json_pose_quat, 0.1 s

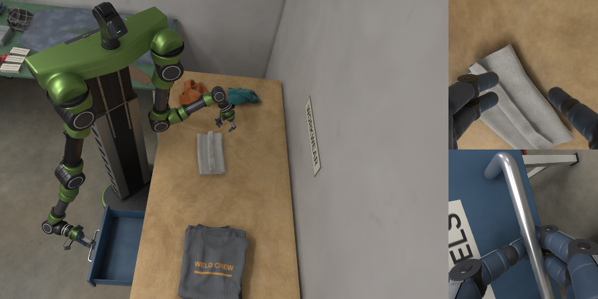R 278 -432 690, 71 37 -60, -54 -27 -80, 0, tips 0 3 139, 12 6 145, -12 4 144. L 256 474 934, 0 0 -100, 98 22 0, 50, tips 0 34 145, 12 -33 146, -12 -33 147. Base. Camera 1017 -454 2432, -36 45 -82, 68 73 10
{"right": {"position": [0.278, -0.432, 0.690], "rotation": [0.383, -0.763, 0.469, -0.227], "gripper": 0.000, "thumb": [0.000, 0.003, 0.139], "index": [0.012, 0.006, 0.145], "middle": [-0.012, 0.004, 0.144]}, "left": {"position": [0.256, 0.474, 0.934], "rotation": [0.002, 0.624, 0.782, 0.001], "gripper": 0.050, "thumb": [0.000, 0.034, 0.145], "index": [0.012, -0.033, 0.146], "middle": [-0.012, -0.033, 0.147]}, "base": [0.000, 0.000, 0.000]}

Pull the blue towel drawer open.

{"right": {"position": [0.273, -0.437, 0.692], "rotation": [0.375, -0.767, 0.471, -0.223], "thumb": [0.000, 0.016, 0.131], "index": [0.012, -0.011, 0.136], "middle": [-0.012, -0.012, 0.137]}, "left": {"position": [0.256, 0.474, 0.933], "rotation": [0.001, 0.624, 0.782, 0.001]}}
